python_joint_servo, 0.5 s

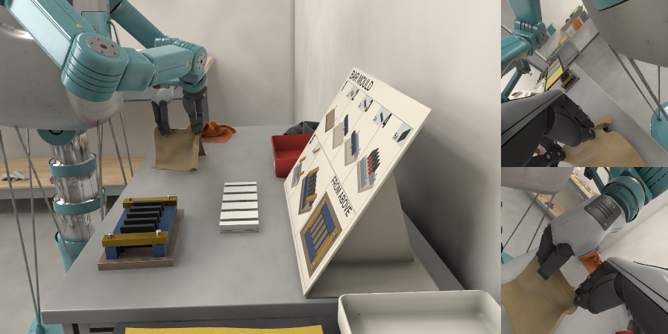R joints 50 37 -72 110 69 -57 -28, 362 -50 92, 4 0 -100, 0 100 0, 0, tips 15 39 125, 22 50 125, 5 48 124. L joints 45 22 -78 117 47 -64 -6, 279 -48 92, 3 0 -100, 0 100 0, 0, tips 15 -38 125, 21 -51 125, 6 -49 125. Torso joints 372. Base. Camera 501 -1175 383, 0 94 -34, 100 -1 -3
right.servo_j([0.876, 0.652, -1.257, 1.923, 1.197, -0.990, -0.488])
right.gripper.move(0.000)
right.move_thumb(0.015, 0.039, 0.125)
right.move_index(0.022, 0.050, 0.125)
right.move_middle(0.005, 0.048, 0.124)
left.servo_j([0.790, 0.392, -1.356, 2.037, 0.825, -1.117, -0.109])
left.gripper.move(0.000)
left.move_thumb(0.015, -0.038, 0.125)
left.move_index(0.021, -0.051, 0.125)
left.move_middle(0.006, -0.049, 0.125)
torso.move(0.372)
base.move(0.000, 0.000, 0.000)

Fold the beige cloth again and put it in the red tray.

right.servo_j([0.953, 0.671, -1.210, 2.005, 1.214, -1.059, -0.432])
right.move_thumb(0.020, 0.072, 0.108)
right.move_index(0.018, 0.027, 0.114)
right.move_middle(0.005, 0.041, 0.119)
left.servo_j([0.871, 0.368, -1.310, 2.117, 0.843, -1.223, -0.052])
left.move_thumb(0.019, -0.073, 0.107)
left.move_index(0.019, -0.031, 0.114)
left.move_middle(0.005, -0.038, 0.119)
